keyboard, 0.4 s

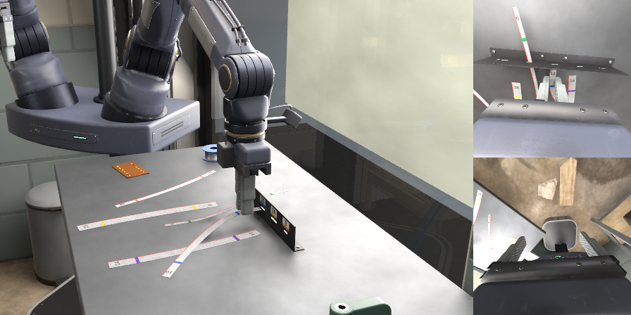R -481 188 1098, 0 100 0, -91 0 42, 110. L 15 412 891, 0 100 -1, 35 0 -94, 12. Camera 1294, 0 34 94, 100 0 0

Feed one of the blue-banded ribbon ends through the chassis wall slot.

L> d4 x4
